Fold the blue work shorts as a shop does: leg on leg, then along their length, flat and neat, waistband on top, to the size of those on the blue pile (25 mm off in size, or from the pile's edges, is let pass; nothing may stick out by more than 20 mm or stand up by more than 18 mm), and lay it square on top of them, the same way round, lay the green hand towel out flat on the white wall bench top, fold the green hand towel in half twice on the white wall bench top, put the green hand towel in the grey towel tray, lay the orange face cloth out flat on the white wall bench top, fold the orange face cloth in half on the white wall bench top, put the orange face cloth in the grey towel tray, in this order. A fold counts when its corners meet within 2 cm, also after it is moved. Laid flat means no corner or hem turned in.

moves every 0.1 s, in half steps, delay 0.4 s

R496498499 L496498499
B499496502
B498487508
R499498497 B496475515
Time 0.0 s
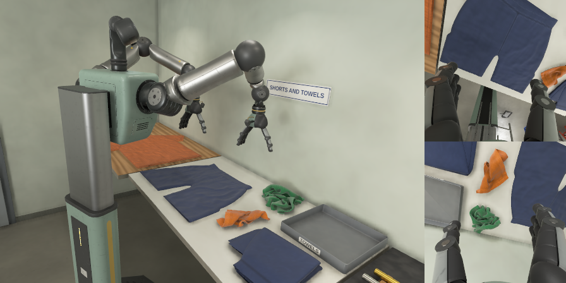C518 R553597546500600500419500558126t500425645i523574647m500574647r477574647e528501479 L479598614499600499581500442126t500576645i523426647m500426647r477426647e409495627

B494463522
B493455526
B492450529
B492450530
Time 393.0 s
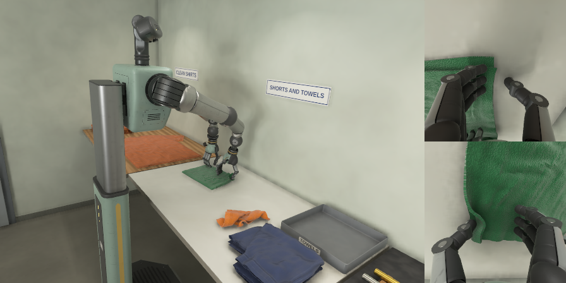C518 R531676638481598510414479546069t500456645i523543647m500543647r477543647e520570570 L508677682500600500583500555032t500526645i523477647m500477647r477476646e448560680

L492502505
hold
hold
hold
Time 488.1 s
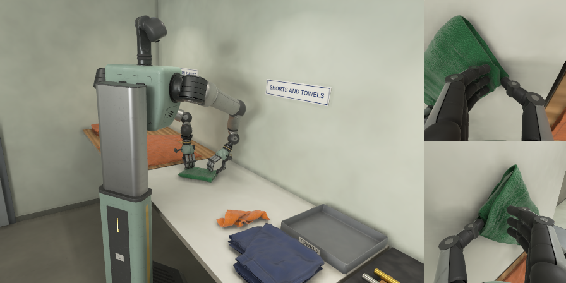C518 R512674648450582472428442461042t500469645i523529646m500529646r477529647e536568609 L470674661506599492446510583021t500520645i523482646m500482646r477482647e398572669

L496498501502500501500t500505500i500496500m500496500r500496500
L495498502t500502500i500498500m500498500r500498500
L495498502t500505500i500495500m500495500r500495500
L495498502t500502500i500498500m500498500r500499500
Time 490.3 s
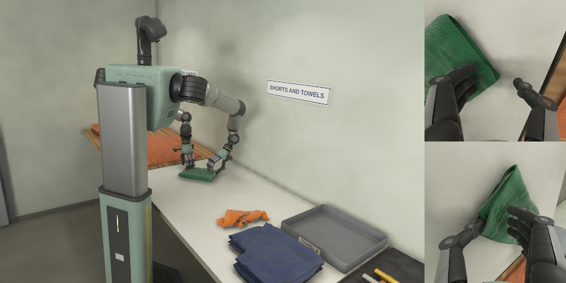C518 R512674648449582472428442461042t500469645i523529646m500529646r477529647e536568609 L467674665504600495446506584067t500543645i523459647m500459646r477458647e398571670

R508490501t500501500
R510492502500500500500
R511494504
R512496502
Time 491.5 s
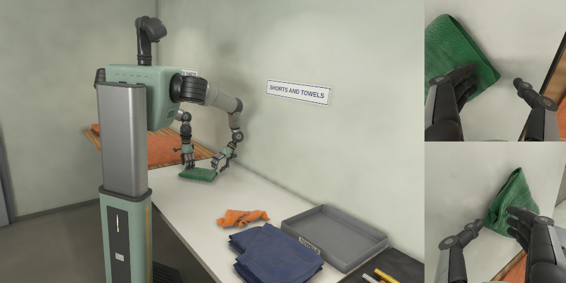C518 R519671651449581472429442461043t500469645i523529646m500529646r477529647e532565613 L467674665504600495446506584067t500543645i523458647m500459646r477458647e398571670

R506496502
R504496499
hold
R499498497
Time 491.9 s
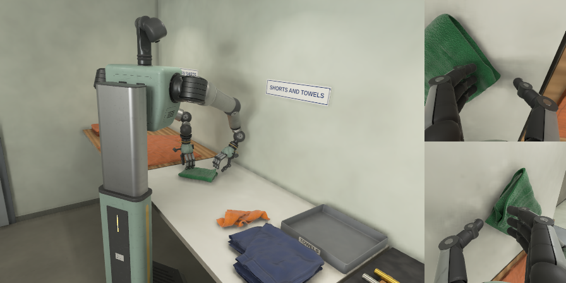C518 R522671652450582472428443461043t500469645i523529646m500529646r477529647e529566615 L467674665504600495446506584067t500543645i523458647m500459646r477458647e398571670

R499498496503502499500
R498498493505502498500
R502500490509502499500
R503498492515502499500
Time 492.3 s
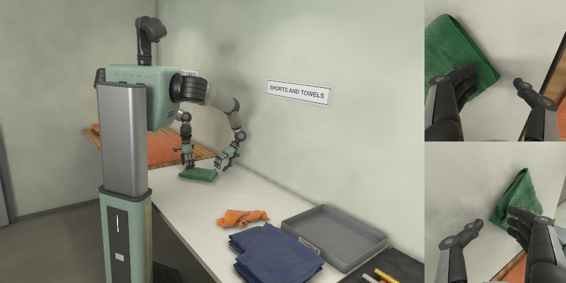C518 R523671653450582473428443460043t500469645i523529646m500529646r477529647e528566615 L467674665504600495446506584067t500543645i523458647m500459646r477458647e398571670

R508494496522504497500
R510492497527506497500
R509494499529506498500e560508424
R511494500530506498500
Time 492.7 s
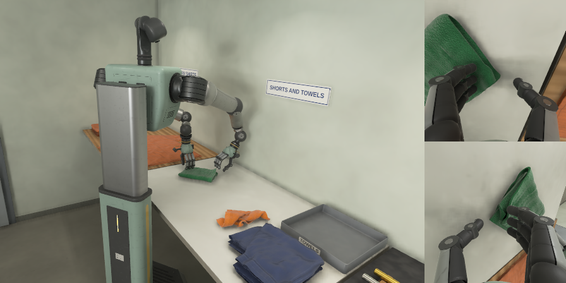C518 R524671653451584477427445459043t500469645i523529646m500529646r477529647e533565612 L467674665504600495446506584067t500543645i523458647m500459646r477458647e398571670

R511496500529506498500
R508496501529506498500
R508496501530506498500
R509496499530506498500
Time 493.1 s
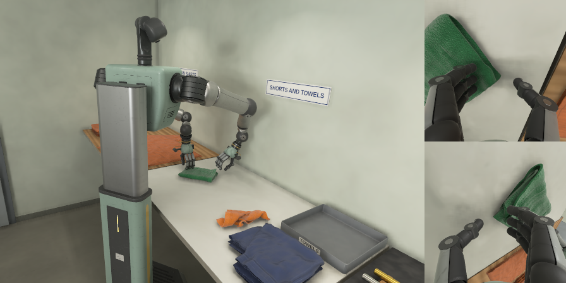C518 R526670653452588495424456452043t500469645i523529646m500529646r477529647e549564595 L467674665504600495446506584067t500543645i523458647m500459646r477458647e398571670

R510496497529506498500
R511496500529506498500
R510498502529506498500
R508498501529506498500
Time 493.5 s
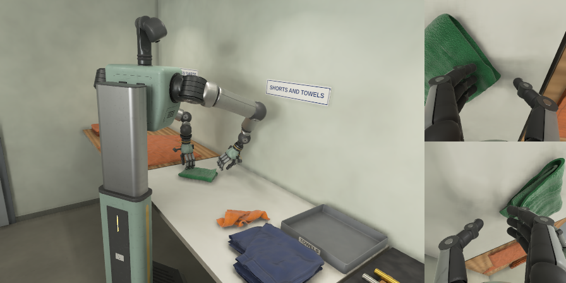C518 R529669654454587519421470447043t500469645i523529646m500529646r477529647e559565575 L467674665504600495446506584067t500543645i523458647m500459646r477458647e398571670

R507498498525506496500
R504496499520504499500
R503498499513504498500
R500498500509502499500
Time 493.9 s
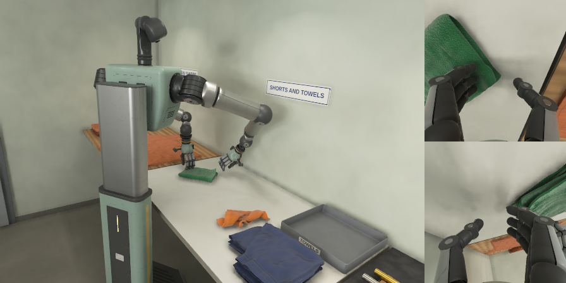C518 R532669655457583536418482445043t500469645i523529646m500529646r477529647e562566565 L467674665504600495446506584067t500543645i523458647m500459646r477458647e398571670

hold
hold
hold
R497498497498500499500t500502500i500499500m500499500r500498500
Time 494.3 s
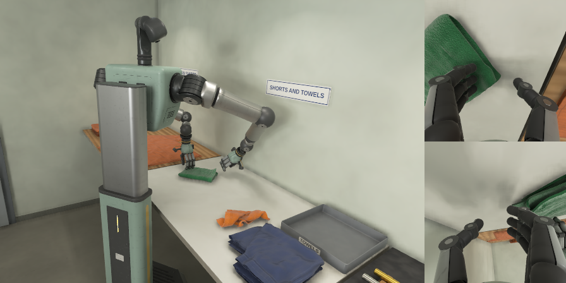C518 R534668655460577550416491446043t500469645i523529646m500529646r477529647e562567558 L467674665504600495446506584067t500543645i523458647m500459646r477458647e398571670

R497498497496498501500t500504500i500496500m500496500r500496500
R494498500491498501500t500504499i500499500m500499500r500498500
R490498498485496501500t500501500
R487496500480494501500t500501500
R485496499477494500500t500503499i500498500m500499500r500498500
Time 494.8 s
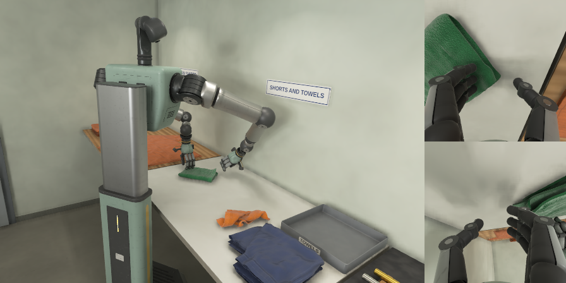C518 R534668655460576551416492446042t500469645i523529646m500529646r477529647e563567557 L467674665504600495446506584067t500543645i523458647m500459646r477458647e398571670

R484496498474494501500t500501500i500499500m500499500r500499500
R484496498472494501500t500501500i500500501m500500501
R481498500472492501500t500504500i500499500m500498500r500498500
R479498499472492501500t500500501i500498500m500498500r500499500
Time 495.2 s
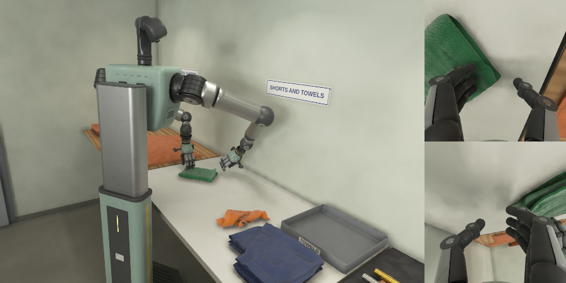C518 R532668655458581540418484445038t500472645i523528646m500528646r477527647e562566564 L467674665504600495446506584067t500543645i523458647m500459646r477458647e398571670

R479498499472492501500t500503500r500498500
R481498500472494501500t500499500r500501500
R479500499472494501500t500499500r500501500
R477500498472494501500r500501500
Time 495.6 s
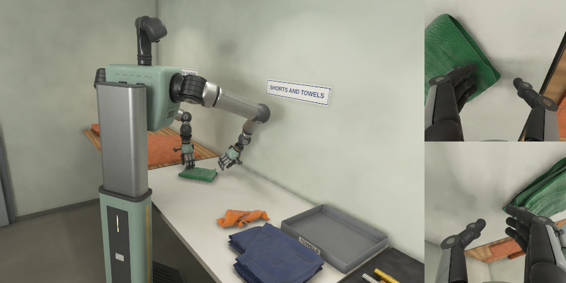C518 R529669654455587522421473445036t500474645i523527647m500527647r477525646e559565574 L467674665504600495446506584067t500543645i523458647m500459646r477458647e398571670

R477502498474496501500
R477504500477498500500
R475508497479498499500
R475510497482498498500
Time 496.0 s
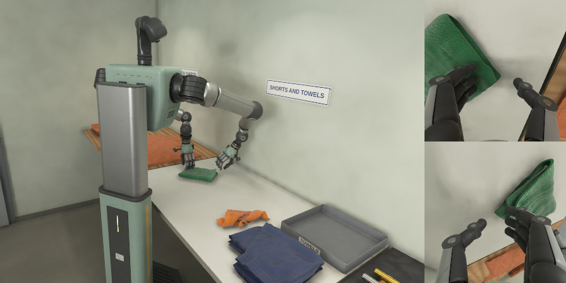C518 R525669654454589502424461448033t500474645i523525647m500526646r477525646e553565589 L467674665504600495446506584067t500543645i523458647m500459646r477458647e398571670

R478508496484498498500
R482504498488500498500e452504544
R486502497492500497500e465500532
R492500497496500499500e478498520
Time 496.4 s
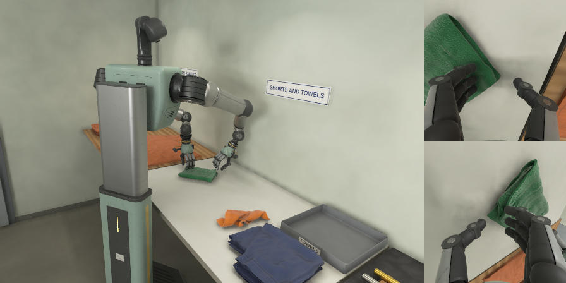C518 R520671654453587485425452454034t500474645i523525647m500526646r477525646e542566603 L467674665504600495446506584067t500543645i523458647m500459646r477458647e398571670

hold
hold
hold
hold
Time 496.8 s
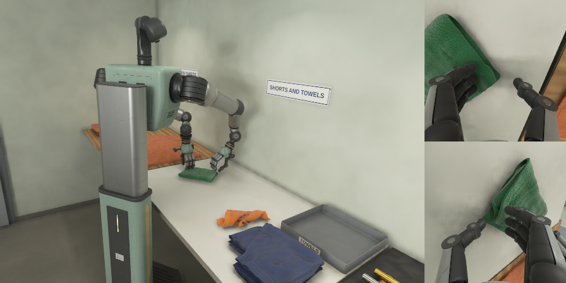C518 R517673654454586476425448459034t500474645i523525647m500526646r477525646e533567611 L467674665504600495446506584067t500543645i523458647m500459646r477458647e398571670

hold
R496498494
hold
R496498494498500499500
hold
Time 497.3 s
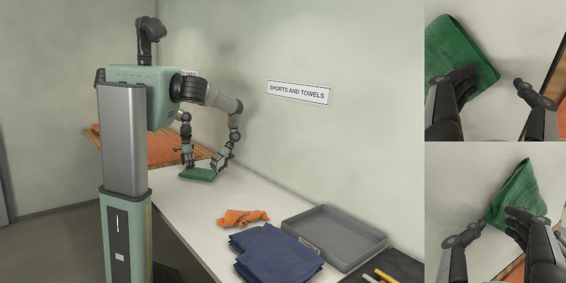C518 R517673654454585475425448459034t500474645i523525647m500526646r477525646e533567612 L467674665504600495446506584067t500543645i523458647m500459646r477458647e398571670

R497498497500500500500
hold
R493496495499500502500
R489496496499500504500
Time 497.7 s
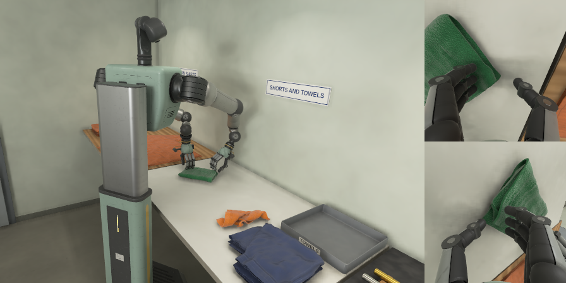C518 R516673653454585475425448459034t500474645i523525647m500526646r477525646e532567612 L467674665504600495446506584067t500543645i523458647m500459646r477458647e398571670

R489498496499500504500
R489498496499500504500
R489498494499500504500
R491496495499500504500
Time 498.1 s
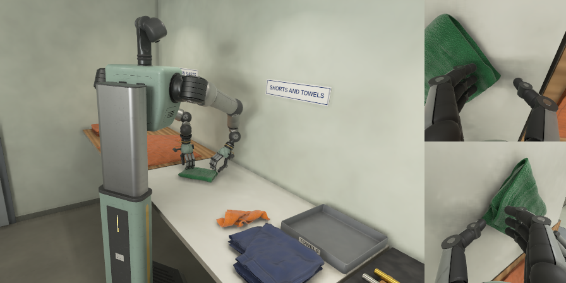C518 R516673653453584474426446460034t500474645i523525647m500526646r477525646e531567612 L467674665504600495446506584067t500543645i523458647m500459646r477458647e398571670

R491496495e490500509
R489496494497500501500e494494506
R490496492497500501500e492498505
R490496492499500502500e492502504
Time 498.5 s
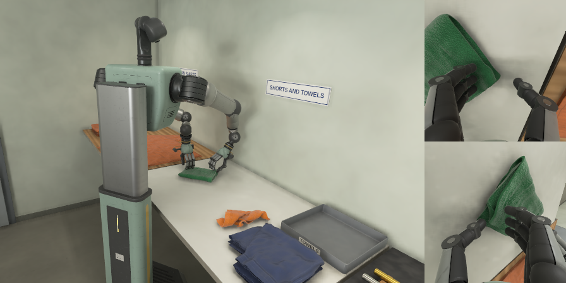C518 R514673653450583473428444460034t500474645i523525647m500526646r477525646e529568613 L467674665504600495446506584067t500543645i523458647m500459646r477458647e398571670

R492496493e495502502
R494496494e497502503
R494496494
R494492494
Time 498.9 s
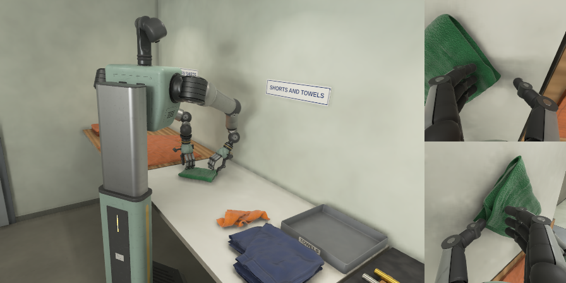C518 R513673652449582472428442461034t500474645i523525647m500526646r477525646e530567614 L467674665504600495446506584067t500543645i523458647m500459646r477458647e398571670

hold
R495492496
R494490494
R494490494
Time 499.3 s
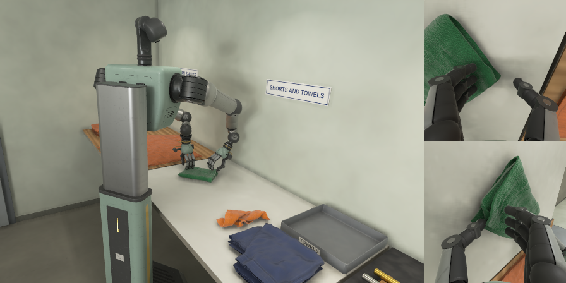C518 R512672652449581472429442461034t500474645i523525647m500526646r477525646e531567613 L467674665504600495446506584067t500543645i523458647m500459646r477458647e398571670

R494492494
R494490494
R496490494
R493492495
